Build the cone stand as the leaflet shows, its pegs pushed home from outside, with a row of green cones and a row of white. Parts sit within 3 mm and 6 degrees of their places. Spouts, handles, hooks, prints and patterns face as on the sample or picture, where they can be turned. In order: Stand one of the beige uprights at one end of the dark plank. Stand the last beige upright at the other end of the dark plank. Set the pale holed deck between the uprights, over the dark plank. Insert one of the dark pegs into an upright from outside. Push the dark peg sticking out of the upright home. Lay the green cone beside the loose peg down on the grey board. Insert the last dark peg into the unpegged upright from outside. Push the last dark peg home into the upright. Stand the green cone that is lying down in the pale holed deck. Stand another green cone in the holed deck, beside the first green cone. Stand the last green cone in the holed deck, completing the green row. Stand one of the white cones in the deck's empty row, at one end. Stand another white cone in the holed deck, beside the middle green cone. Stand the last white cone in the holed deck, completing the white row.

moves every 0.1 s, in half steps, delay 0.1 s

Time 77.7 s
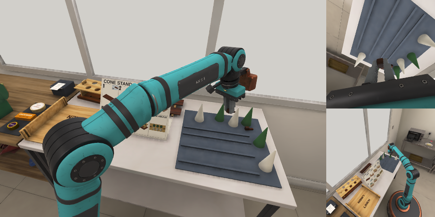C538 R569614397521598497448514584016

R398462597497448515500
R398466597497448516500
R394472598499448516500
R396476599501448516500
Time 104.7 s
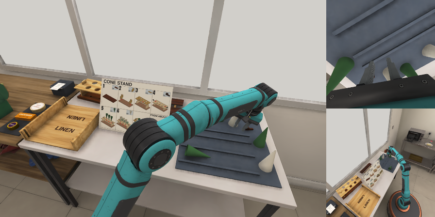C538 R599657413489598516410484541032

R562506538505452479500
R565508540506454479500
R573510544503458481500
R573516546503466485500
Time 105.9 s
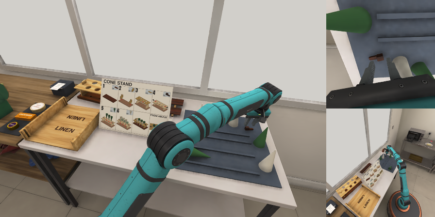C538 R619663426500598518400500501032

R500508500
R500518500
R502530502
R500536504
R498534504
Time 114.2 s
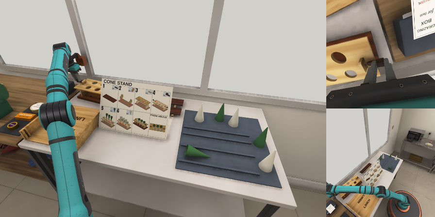C538 R347649526507598516407500536020

hold
hold
R504496499
R506496498
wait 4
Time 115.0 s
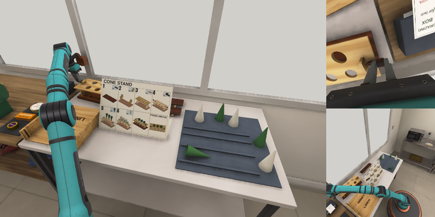C538 R348649526507598516407500536020

R505500496
R509504494
R512504493
R514502492
R514498492
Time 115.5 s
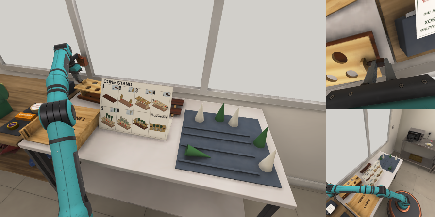C538 R349650525507598516407500536020

R514498492
hold
R507496497500500500510
R506496498500502500509
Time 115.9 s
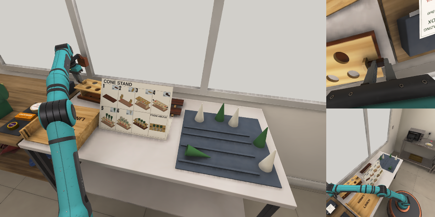C538 R350650525507598516407500536021

hold
hold
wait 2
R501486497
R501472497
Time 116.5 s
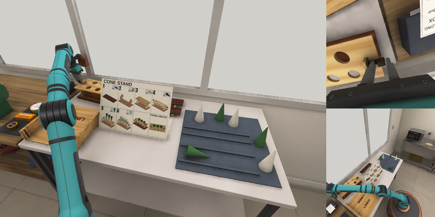C538 R351650525507598516407500537029

R505446496
R509428494501498502500
R516444491
R520474490500498500535
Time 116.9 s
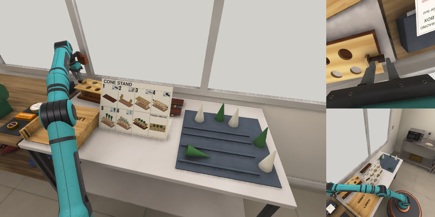C538 R351644525507598516407500536029

R520506490
R514518492
R509516495
hold
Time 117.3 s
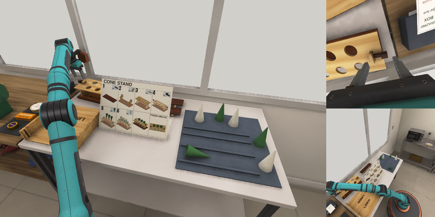C538 R354642524506598516407500536064

R501502497
hold
hold
R501504497501500502500
R503510497
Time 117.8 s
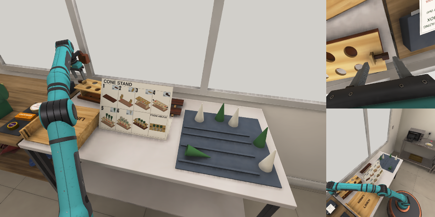C538 R354644524507598516407500536064

R503518497
R503522497501500502500
R501522497501500504500
R501520497501500504495
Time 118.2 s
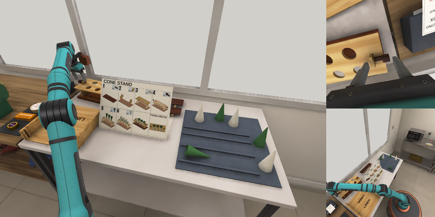C538 R354647524506598516407499536064

R501514497500500500500
R501506497499500498475
R505502496499500496500
R509502495499500496482
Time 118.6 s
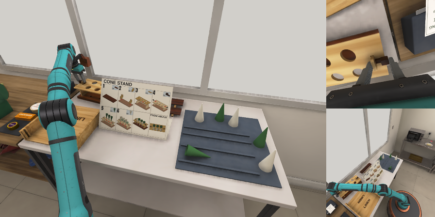C538 R354649524505598516407499536042

R514502492
R514502492499500498481
R514502492500500500500
R510502494
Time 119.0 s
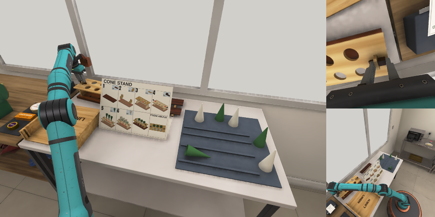C538 R356649523506598516407500536029

R509502495501500502500
hold
hold
hold
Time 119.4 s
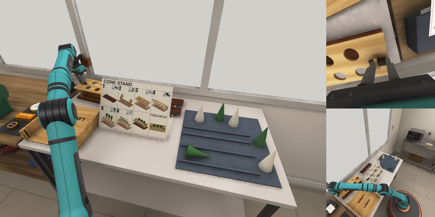C538 R356649522506598517406499535029

hold
hold
R504502499
hold
R504502499499500498513
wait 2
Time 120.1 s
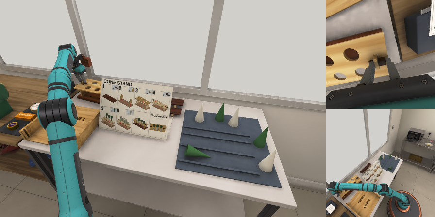C538 R357650523506598516406500535042

R501496497500500500500
hold
hold
hold
R501482497
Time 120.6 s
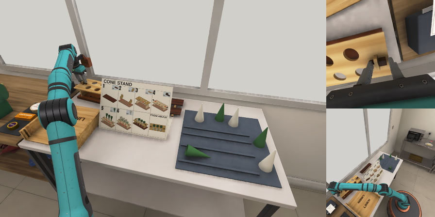C538 R357650523506598516406500535041

R503466492
R517444472500502500500
R533428447499504498500
R553422415499508496500
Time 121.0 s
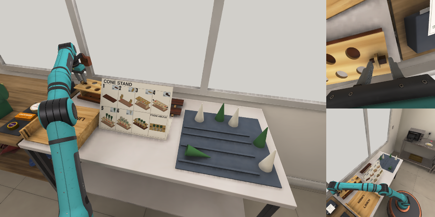C538 R357647522506599516407500535041

R565420393498512494527
R573428382499516492500
R576430377498522490500
R580432374497526488500
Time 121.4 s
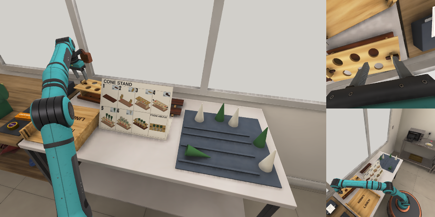C538 R365635508509598515409502540069

R581434372497528488500
R584436372497530486500
R585438372498530485500
R588442373498530485500
